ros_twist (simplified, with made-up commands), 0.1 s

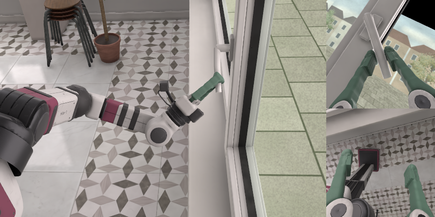R 278 -295 1386, 28 7 -96, -22 -97 -14, 100. L 363 579 1210, 63 55 55, 7 -74 66, 16. Camera 494 -180 1741, -27 73 -63, 95 31 -5

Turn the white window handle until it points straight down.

right_twist: {linear: {x: 0.008, y: -0.005, z: -0.001}, angular: {x: 0.00, y: 0.00, z: 0.00}}
right_gripper: {position: 0.100}
left_twist: {linear: {x: -0.021, y: 0.044, z: -0.027}, angular: {x: 0.61, y: 0.19, z: 0.02}}
left_gripper: {position: 0.001}
